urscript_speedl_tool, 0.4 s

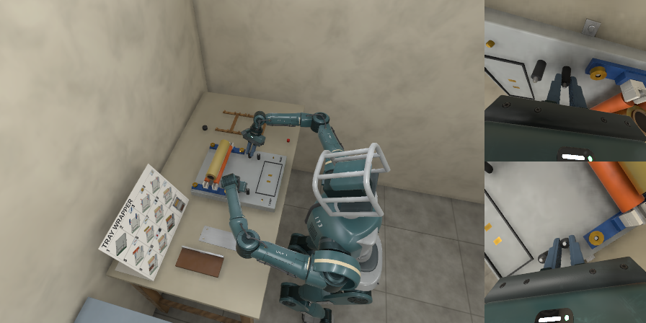R -17 1260 1061, -27 90 -34, -78 0 62, 16. L -80 1260 836, 12 89 43, -97 0 26, 16. Base. Camera 1334, -4 78 62, 100 5 0

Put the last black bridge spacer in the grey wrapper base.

speedl(in_tool([0.001, -0.001, -0.002, 0.00, 0.00, 0.00]), a=5) # right
rq_move(192) # right
speedl(in_tool([-0.001, 0.002, -0.002, 0.00, -0.01, 0.00]), a=5) # left
rq_move(193) # left
set_base([0.000, 0.000, 0.000])
